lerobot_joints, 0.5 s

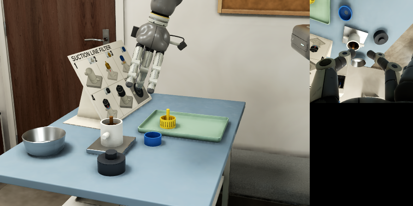R joints -6 35 11 107 -25 26 -72, 647 146 1089, 28 5 -96, -10 99 2, 28, tips 0 -27 176, 30 125 157, 0 25 178, -30 125 157. Torso joints 957. Base. Camera 495 1315 1394, 9 -95 -31, -100 -9 1
{"j1.pos": -6.0, "j2.pos": 35.1, "j3.pos": 10.6, "j4.pos": 107.2, "j5.pos": -25.5, "j6.pos": 26.0, "j7.pos": -71.7, "grip.pos": 18, "thumb_x.pos": 0.0, "thumb_y.pos": -26.8, "thumb_z.pos": 176.2, "index_x.pos": 30.3, "index_y.pos": 124.5, "index_z.pos": 156.9, "middle_x.pos": 0.0, "middle_y.pos": 24.6, "middle_z.pos": 178.2, "ring_x.pos": -30.3, "ring_y.pos": 124.9, "ring_z.pos": 156.6, "t1.pos": 957.3, "forward.pos": 0.0, "left.pos": 0.0, "turn_left.pos": 0.0}

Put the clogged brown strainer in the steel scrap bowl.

{"j1.pos": -30.1, "j2.pos": 38.5, "j3.pos": -14.1, "j4.pos": 99.1, "j5.pos": -29.8, "j6.pos": 23.4, "j7.pos": -36.6, "grip.pos": 15, "thumb_x.pos": 0.0, "thumb_y.pos": -23.9, "thumb_z.pos": 176.1, "index_x.pos": 30.3, "index_y.pos": 125.5, "index_z.pos": 156.9, "middle_x.pos": 0.0, "middle_y.pos": 22.2, "middle_z.pos": 178.3, "ring_x.pos": -30.3, "ring_y.pos": 124.9, "ring_z.pos": 157.6, "t1.pos": 957.2, "forward.pos": 0.1, "left.pos": 0.0, "turn_left.pos": 0.0}
